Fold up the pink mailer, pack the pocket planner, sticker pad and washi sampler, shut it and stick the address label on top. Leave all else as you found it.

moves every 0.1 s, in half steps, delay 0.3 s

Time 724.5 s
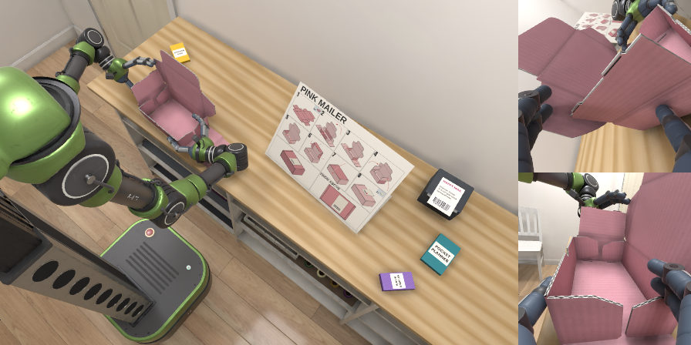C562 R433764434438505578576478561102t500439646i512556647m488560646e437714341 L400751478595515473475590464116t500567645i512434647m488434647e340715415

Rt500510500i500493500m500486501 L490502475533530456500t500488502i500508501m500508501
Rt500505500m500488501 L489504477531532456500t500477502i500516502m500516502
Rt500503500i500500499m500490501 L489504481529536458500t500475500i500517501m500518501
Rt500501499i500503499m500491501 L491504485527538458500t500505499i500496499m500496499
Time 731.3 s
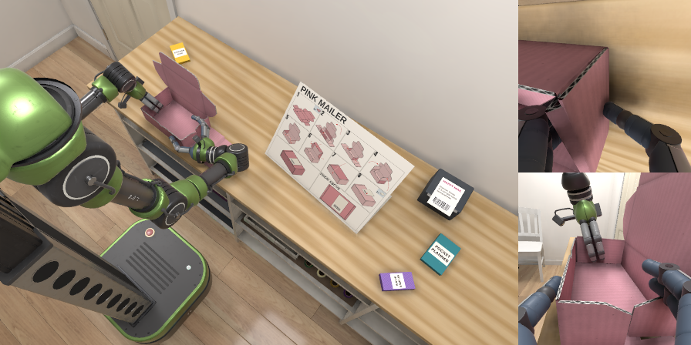C562 R434764433438505578576478561092t500445645i512550647m488558645e437714341 L401774468544590505435528571009t500506641i512479646m488480646e332717387

hold
Lm500519493
R494512496
R493506492t500505500i500497500m500490501 Lt500491496i500512496m500516495
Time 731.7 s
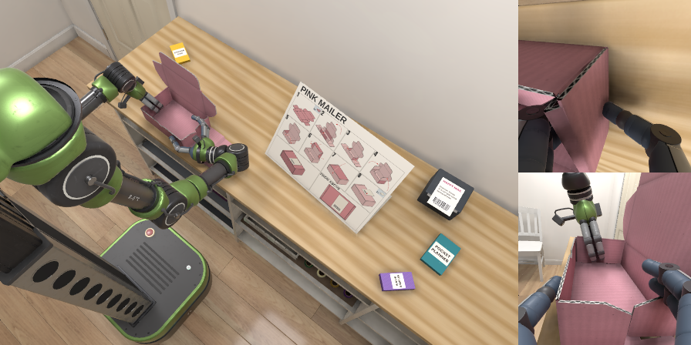C562 R434764433438505578576478561092t500445645i512550647m488558645e437714341 L401775468544590505435527571008t500505641i512480645m488481646e332717387

R487496487t500509501i500493500m500487502 Lt500494498i500510497m500514496
R483474481t500513500i500490500m500484501 Lt500496498i500509497m500512496
R481452481m500484501 Lt500497499i500507498m500511497
R483436489t500512499i500491499m500485500 Lt500497499i500506498m500510497
R484436501t500512498i500489498m500487499 Lt500497499m500508497
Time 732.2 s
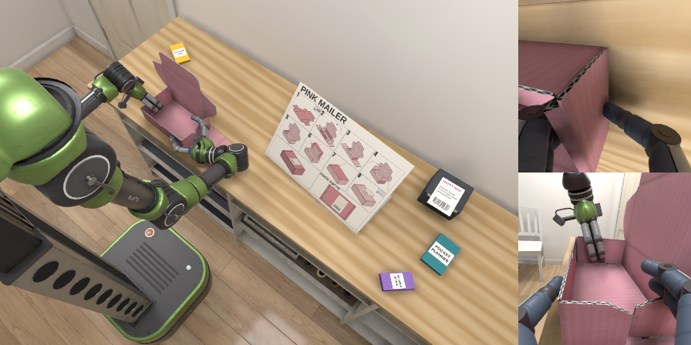C562 R433764432438506578576480562079t500452646i512544647m488551646e435715339 L401775469543590505435527571009t500506641i512480645m488481646e332717387

R488452505t500504500i500496500m500497500 Lt500497499
Rt500505500i500495500m500495500 Li500505499
Rt500504501i500496501m500495501 Lt500496499i500506499m500509498
Rm500495500
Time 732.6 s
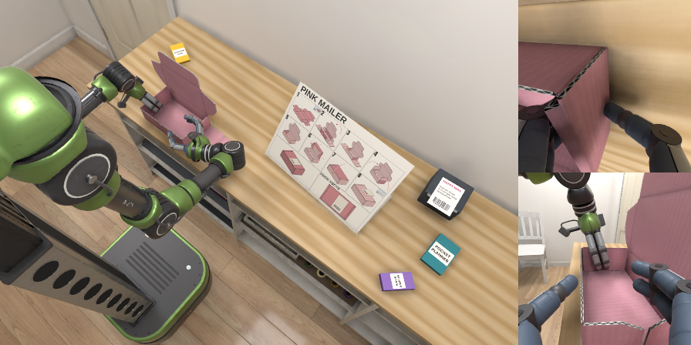C562 R430755431438506578576482562053t500465645i512534646m488536646e431716334 L400774469543590505435527571009t500507642i512480645m488482646e332717387

R498498500t500504500i500496500m500495500
Rt500505500i500495500m500495500 Lm500509497
Rt500505500i500495500m500495500 L498500500
Rt500505500i500495500m500495500
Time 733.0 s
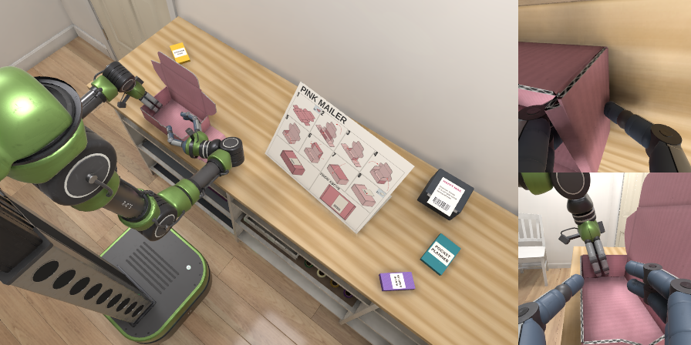C562 R430753432438506578576482562045t500469645i512530646m488532647e430716334 L400774469543590505435527571009t500507642i512480646m488482646e332717387

R500500498t500505500i500495500m500495500
Rt500505500i500495500m500495500 L500500498
Rt500505500i500495500m500495500
Rt500505500i500495500m500495500
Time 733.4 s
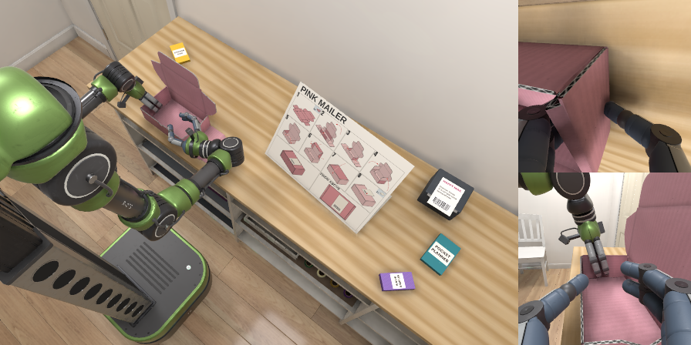C562 R430753432438506578576482562034t500474645i512525646m488526647e431716334 L400774469543590505435527571009t500507642i512480646m488482646e332717387

Rt500505500i500495500m500495500
Rt500505500i500495500m500495500
Rt500505500i500495500m500495500
R498498500t500505500i500495500m500495500
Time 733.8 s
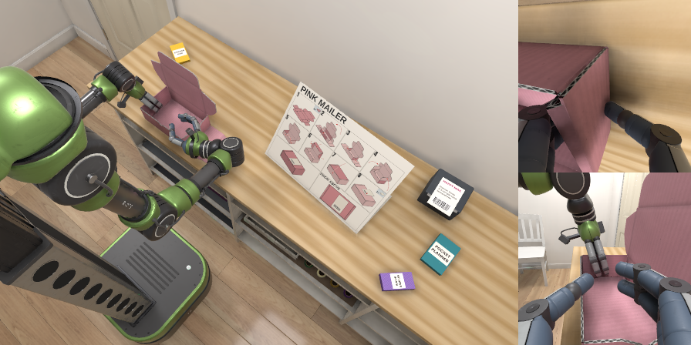C562 R430753432438506578576482562022t500481645i512519646m488520647e431716334 L400774469543590505435527571009t500507642i512480646m488482646e332717387

R498498500502500498500t500505500i500495500m500495500 L500502496
Rt500505500i500495500m500495500 L502504496
R498498500t500505500i500495500m500495500
Rt500505500i500495500m500495500
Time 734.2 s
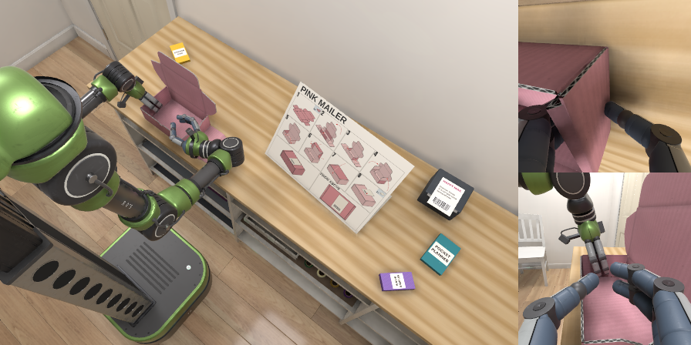C562 R430753432438506578576482562010t500487645i512513646m488514647e430716334 L400774469543590505435527571009t500507642i512480646m488482646e332717387

Rt500505500i500495500m500495500
Rt500503500i500495500m500495500
Rt500503499i500497499m500497499
Rt500508496i500494497m500494497
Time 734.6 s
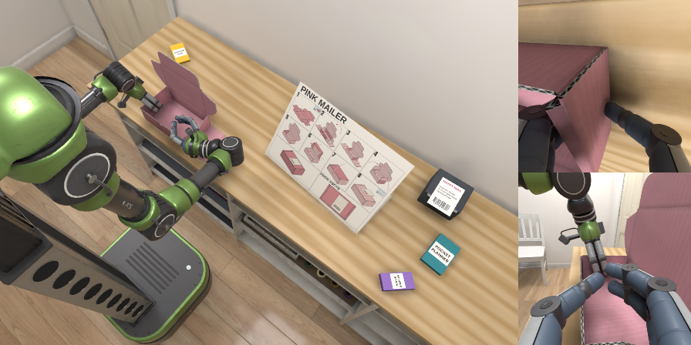C562 R430753432438505578576481562000t500493645i512507647m488508647e430716334 L400774469543590505435527571009t500507642i512480646m488482646e332717387

Rt500512494i500491496m500491496
R498498496t500509496i500494497m500494497
Rt500501500i500499500m500499500
hold
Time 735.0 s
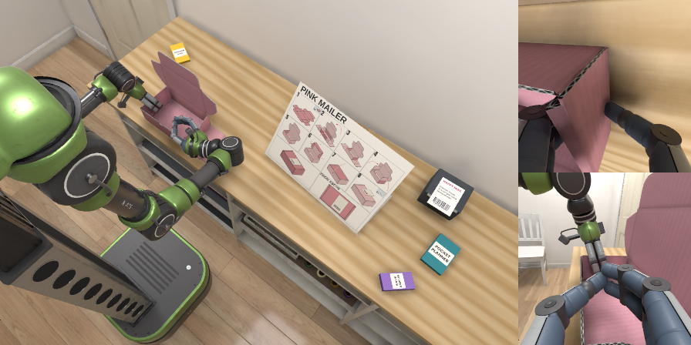C562 R430753432438505578576481562000t500497644i512504646m488504646e430716334 L400774469543590505435527571009t500507642i512480646m488482646e332717387

hold
hold
hold
hold
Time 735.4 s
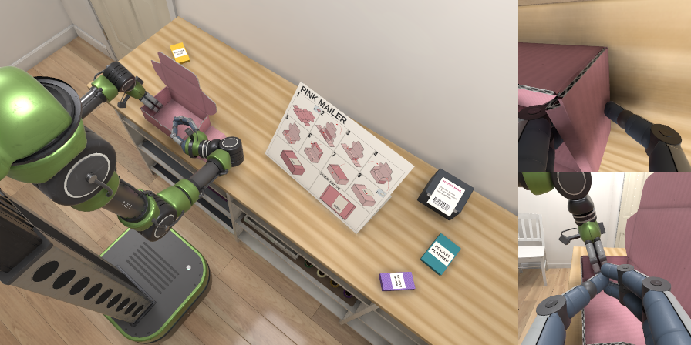C562 R429752432438505578576481562000t500496645i512505646m488505646e430716333 L400774469543590505435527571009t500507642i512480646m488482646e332717387

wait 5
R506492506510488475500
R509486515519476451500
R511480523529468430500
R508482527531464424500
R506484530531464420500
R502486534531464420500
R498486536531464420500
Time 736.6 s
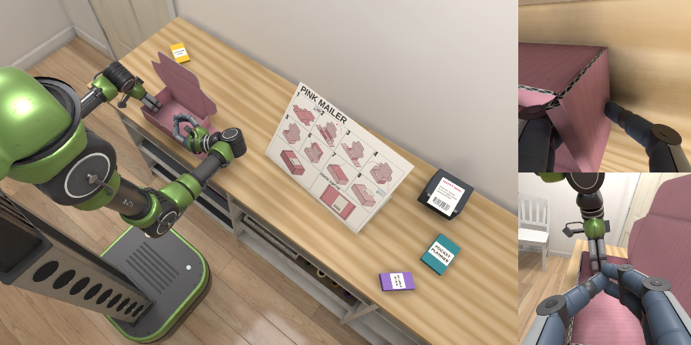C562 R431751434432514571561457567000t500496645i512505646m488505646e432716337 L400774468543590505435527571009t500507642i512480646m488482646e332717387

R493488540531462420500
R489490539531462420500
R487490543531464420500
R483492545531464420500
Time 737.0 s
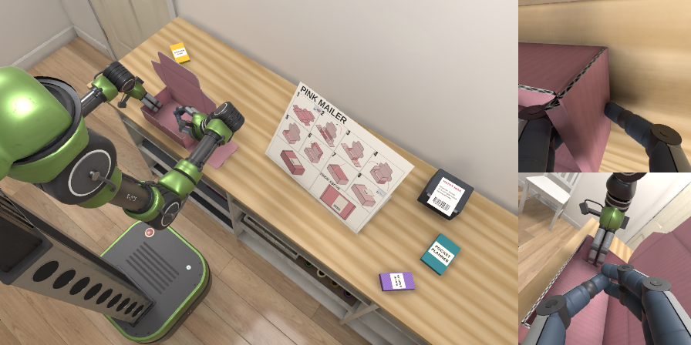C562 R431749440429537560515425564000t500496645i512505646m488505646e432715342 L400774468543590505435527571009t500507642i512480646m488482646e332717387

R479492547531464422500
R470496558530468432500
R459500572530474446500
R438508594524482469500
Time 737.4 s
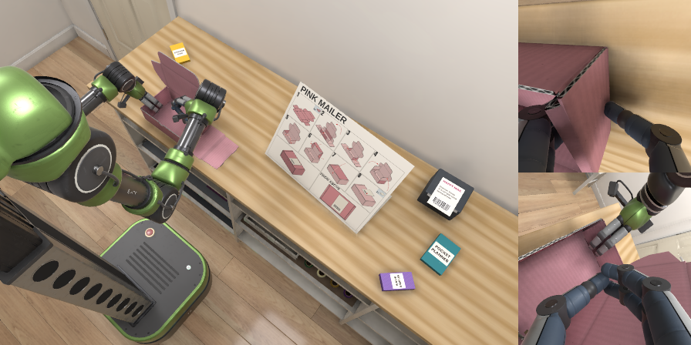C562 R428749447438557554468419549000t500496645i512505646m488505646e430714345 L400774468543590505435527571009t500507642i512480646m488482646e332717387

R421514609519490491500
R415516611514494505500
R415514599511498511500
R423510579
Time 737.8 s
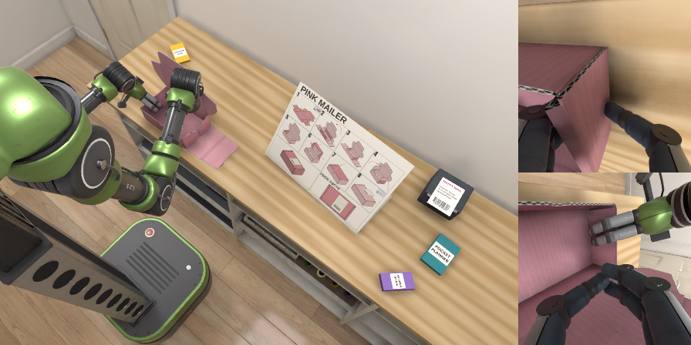C562 R422749459445563555445423533000t500496645i512505646m488505646e427713352 L400774468543590505435527571009t500507642i512480646m488482646e332717387

R432510562
R449520541
R468530524
R485536509
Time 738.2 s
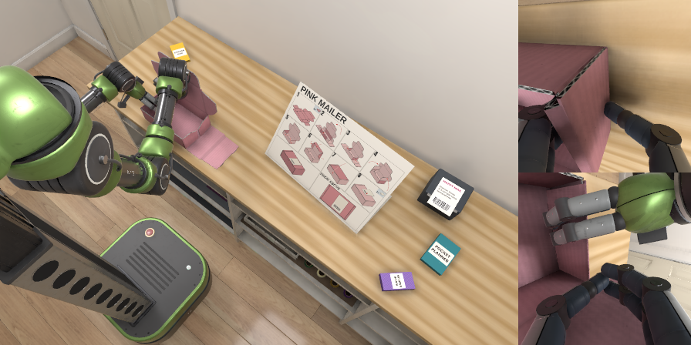C562 R409752475442558557447420528000t500496645i512505646m488505646e425708362 L400774469543590505435527571009t500507642i512480646m488482646e332717387

R494532504
hold
R500510498
hold
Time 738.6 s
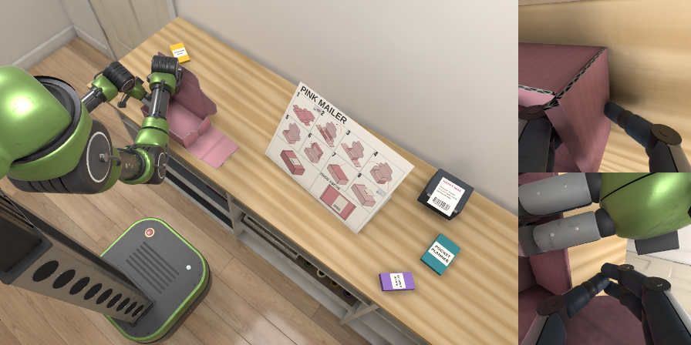C562 R404757479442557558448419528000t500496645i512505646m488505646e424707366 L400774469543590505435527571009t500507642i512480646m488482646e332717387

hold
hold
Lt500494498i500508497m500511496
Lt500486494i500514495m500517494
R500506496 Lt500483491i500517493m500519492
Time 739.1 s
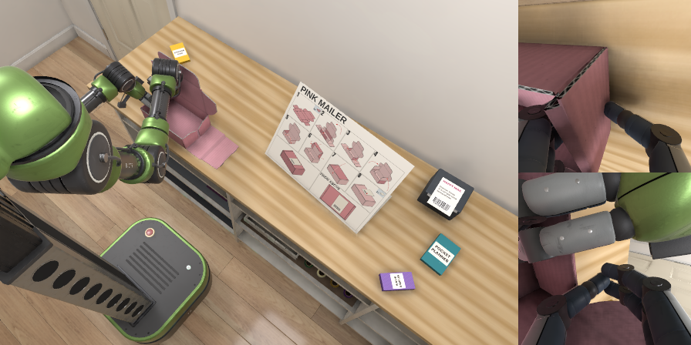C562 R404758479442557558448419528000t500497644i512505647m488505646e424707366 L400774469544590505435527571009t500507642i512480646m488482646e332717387

R500508496 Li500516494
R502512496 Lm500518492
R502514494
R502518494 Lm500517493
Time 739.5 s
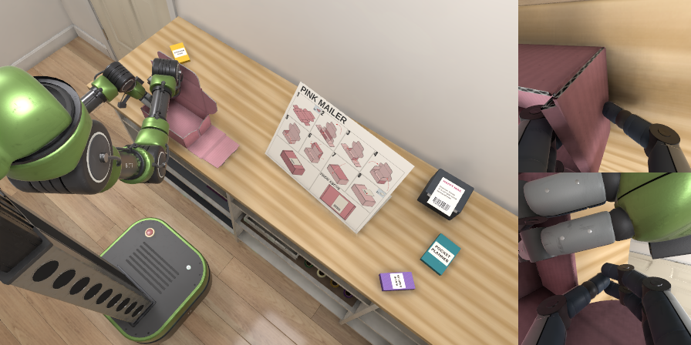C562 R404758479442557558448419528000t500497644i512505647m488505646e424707366 L400775469543590505435527571003t500505641i512483645m488485645e332717387

R504522494
hold
R502520494
hold
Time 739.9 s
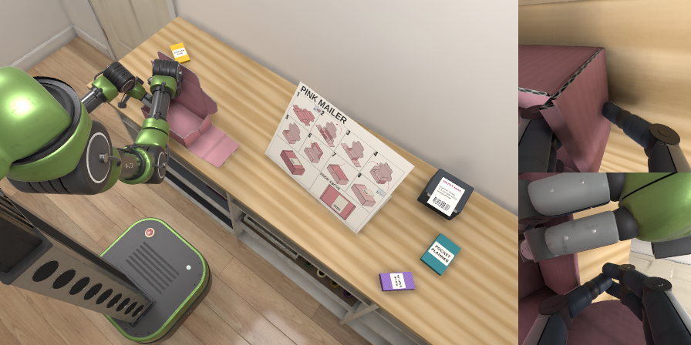C562 R404759479442557558448419527000t500501643i512507647m488507647e424707366 L400775468543590505435527571003t500505641i512484645m488485645e332717387

hold
Rt500494503m500497499
hold
Ri500496499
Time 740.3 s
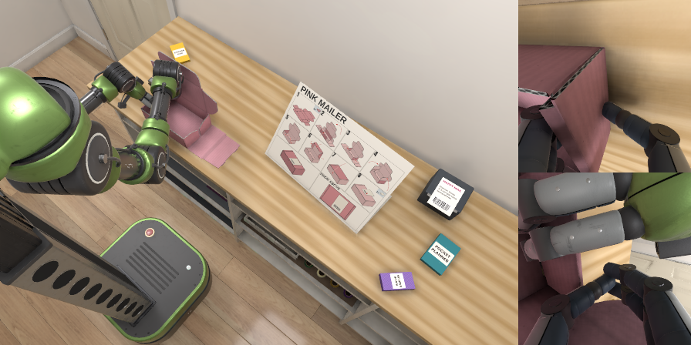C562 R404759479442558558447420528000t500503642i512508648m488508647e424707366 L400775469543590505435527571003t500505641i512484645m488485645e332717387

Rt500493503
Ri500496499
hold
Rt500492503
hold
hold
Rt500492503
hold
hold
Rt500493503
hold
hold
hold
hold
Rt500492503
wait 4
Lt500489496i500511496m500515494
Lt500492497i500509497m500513495
Lt500494498i500507498m500511496
Rt500492503 Lt500495498i500506498m500510496
Lt500495499m500509496
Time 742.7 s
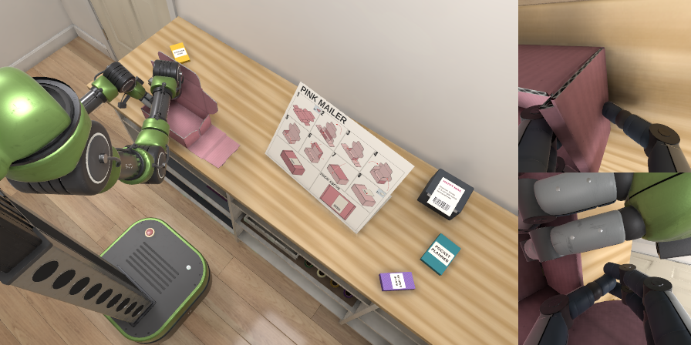C562 R404759479442558558447419528000t500504641i512507648m488508647e424707366 L400775468543590505435527571004t500505642i512483645m488485646e332717387

Lt500496499i500505498
Lm500508497
Li500504499
R500518494500498502500
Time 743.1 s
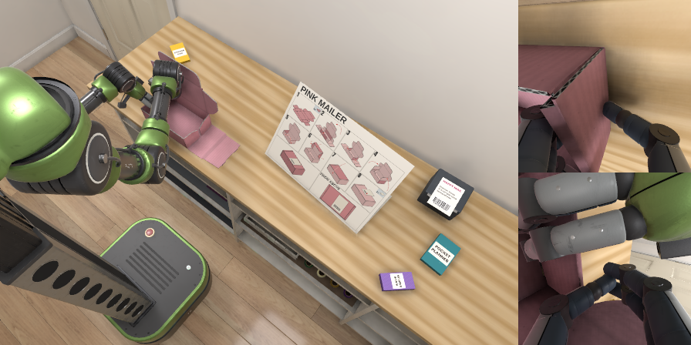C562 R404759479442557558448419528000t500504640i512507648m488508647e424707366 L400775468543590505435527571005t500506642i512483645m488485646e332717387

R500522494498496500500
R502528494496496498500 Lt500496499m500507497
R505534492
R505540490494498496500
R507544490494500496500
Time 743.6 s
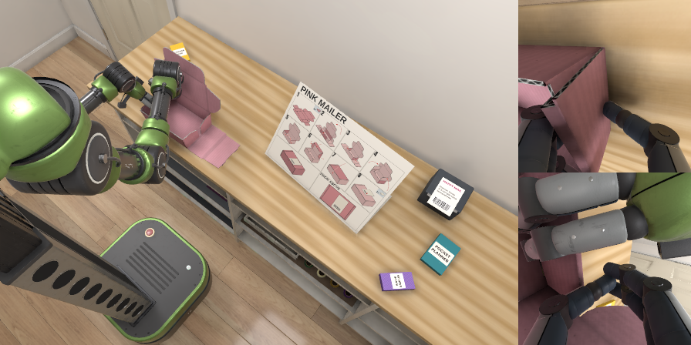C562 R404760479442558557447420527000t500504640i512507648m488508647e424706366 L400775468543590505435527571005t500506642i512483646m488485646e332717387

R507544490492500493500i500496498
R505544490492500495500
R505544490
R505542490496500500500
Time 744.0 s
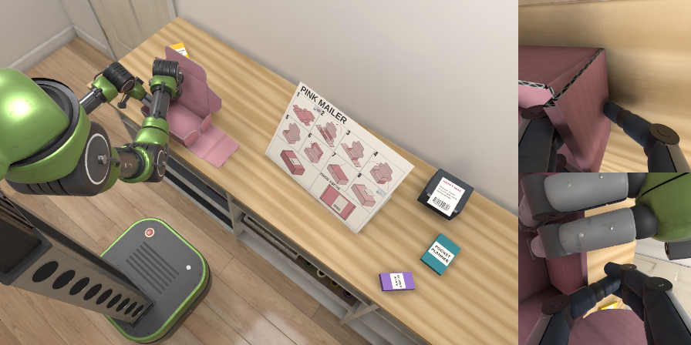C562 R405761479444561556444423529000t500510636i512509648m488509648e424706367 L400775468543590506435527571005t500506643i512483646m488485646e332717387

hold
hold
R503538492
hold
